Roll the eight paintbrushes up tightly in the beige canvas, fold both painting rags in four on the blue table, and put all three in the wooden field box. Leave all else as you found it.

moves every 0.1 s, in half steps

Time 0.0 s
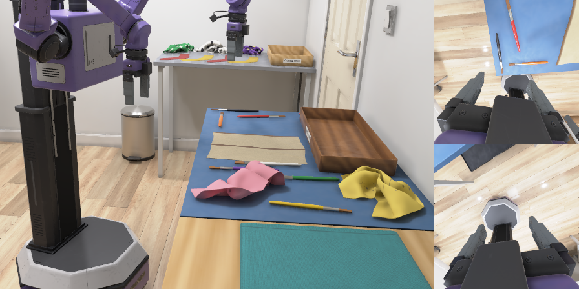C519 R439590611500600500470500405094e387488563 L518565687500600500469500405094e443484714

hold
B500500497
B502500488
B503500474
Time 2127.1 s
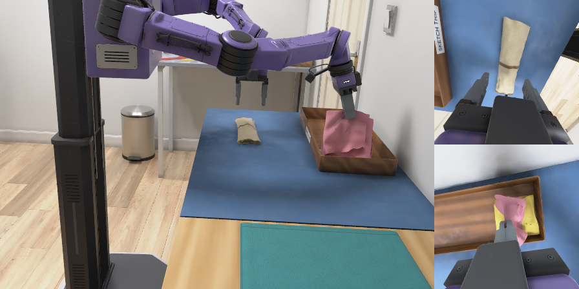C519 R599586573531595498496500400003e511537529 L530594628500600500400500503075e499515702

R500506521
hold
R501500507
hold
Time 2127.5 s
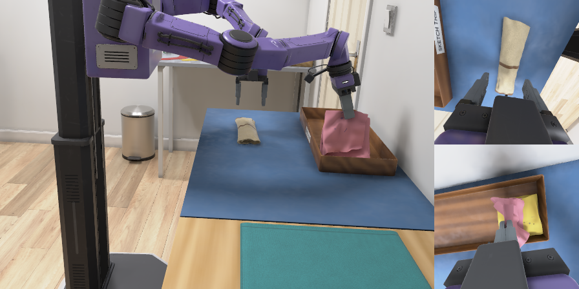C519 R599587576531595498496500400003e512536531 L530594628500600500400500503075e499515702

hold
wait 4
R498500491498500501500
R498500483496500501500
R499500472493500501500
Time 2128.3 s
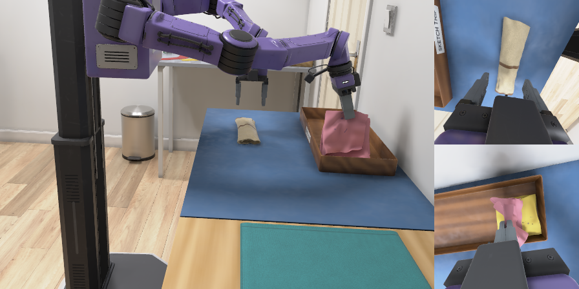C519 R599587575531595497496498400003e512536531 L530594628500600500400500503075e499515702

R497500466492500499500
R498504462490500501500
R497506460490500501500e497508484
R498508467490500501500
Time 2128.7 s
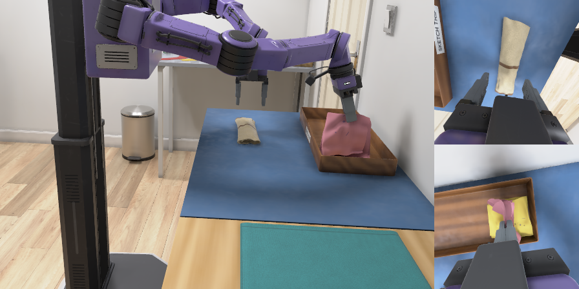C519 R599588568531595492496493400003e511536528 L530594628500600500400500503075e499515702

R498508473490502501500
R498506483
hold
hold
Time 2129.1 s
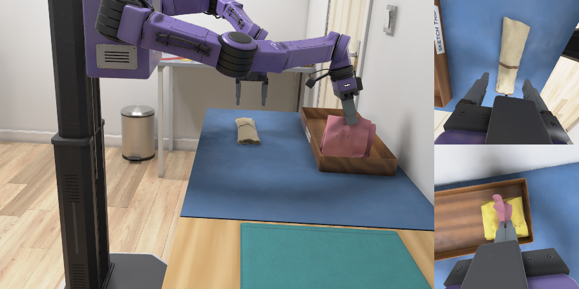C519 R598589566530595488495489401003e511537527 L530594628500600500400500503075e499515702

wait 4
R500502503
R501504507
R501508513502500499500
R501512520
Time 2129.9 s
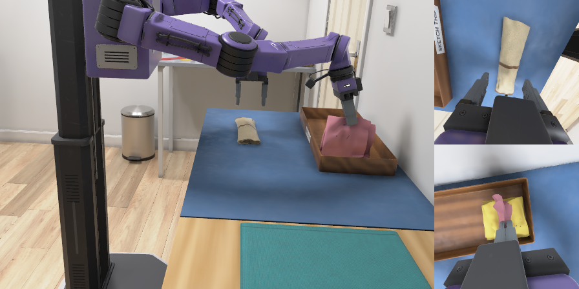C519 R599589567530595488495489401003e511537528 L530594628500600500400500503075e499515702

R501518528504500499500
R502524533
R502526533506500500500
R501526531506500500500
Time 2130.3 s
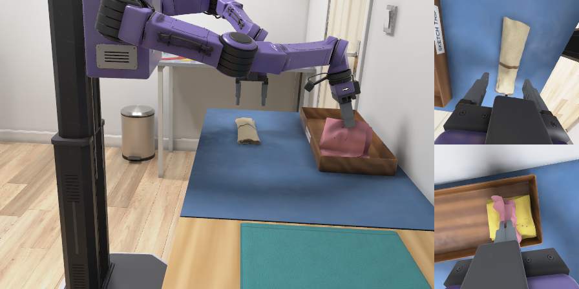C519 R599593572530595491495492400003e511538531 L530594628500600500400500503075e499515702

R501526531507500499500
R501528531507500499500
R502530530507500499500
R501530528507500499500
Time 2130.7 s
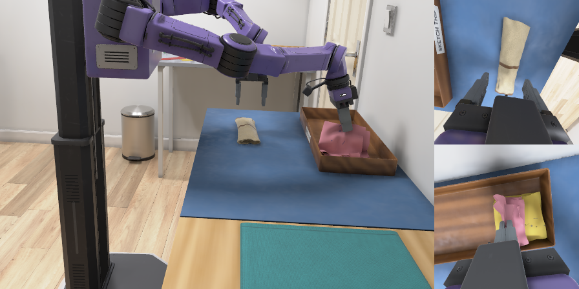C519 R599597576530595494495495400003e511539535 L530594628500600500400500503075e499515702

R502532530507500499500
R501532528507500499500
R501532528507500499500
R501532526507500499500
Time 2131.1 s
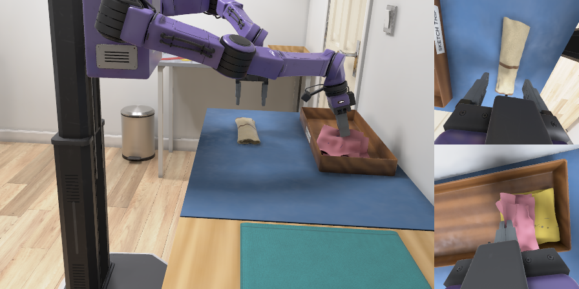C519 R599603581531595498495499400003e511540540 L530594628500600500400500503075e499515702

R502530527
R502528527506500498500
R502524530506500498500
R501522526
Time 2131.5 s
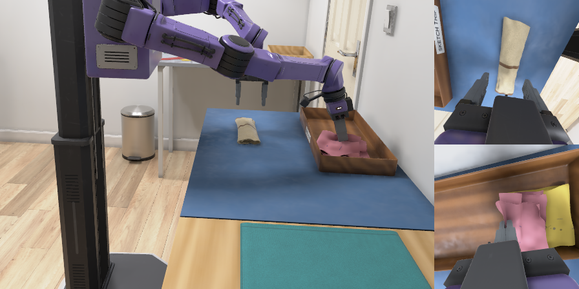C519 R599608586531595502495503400003e510541545 L530594628500600500400500503075e499515702

R500516521504500499500
R500510516
hold
hold
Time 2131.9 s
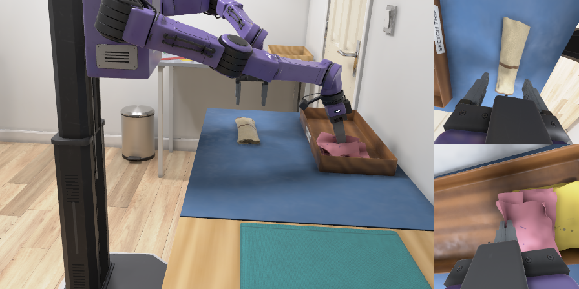C519 R600611589532595503495505400003e509541549 L530594628500600500400500503075e499515702

hold
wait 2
R500504500503500500510
R500506503504500502523
R500506503506500500500
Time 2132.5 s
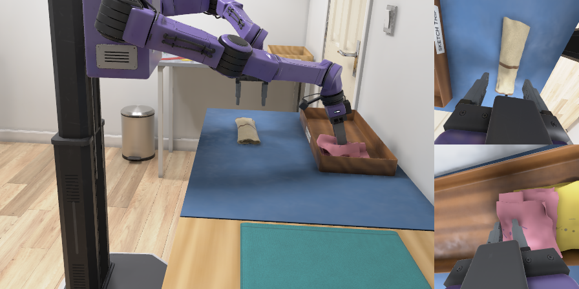C519 R600611589531595504495506400026e509542549 L530594628500600500400500503075e499515702

R500500506506500500508
R500492503
R498482501e498504483
R497476500e500506479
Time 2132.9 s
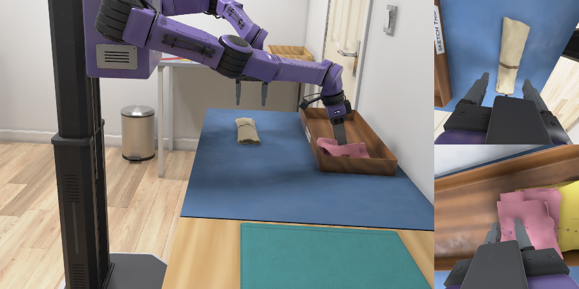C519 R600610590531595507495508400034e509542548 L530594628500600500400500503075e499515702

R496470498500500500505
R496460493497500500500
R495450488
R494446478497500500500
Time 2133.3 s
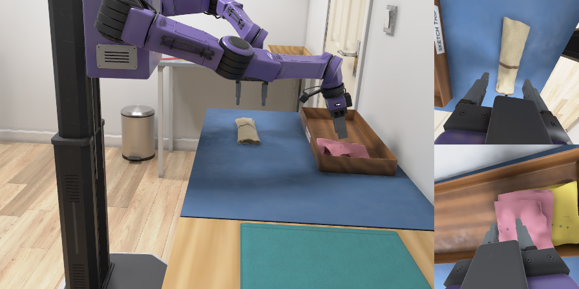C519 R599604589532595506495508400039e510542543 L530594628500600500400500503075e499515703

R492448470496500501500
R491454460
R492462451496500501500e498498449
R492472446496500501500
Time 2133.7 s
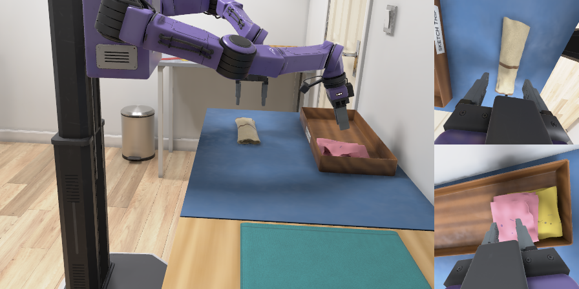C519 R598596583531595504495506400039e511540534 L530594628500600500400500503075e499515703

R493480443
R494488450
R496492461498500501500
R496496477
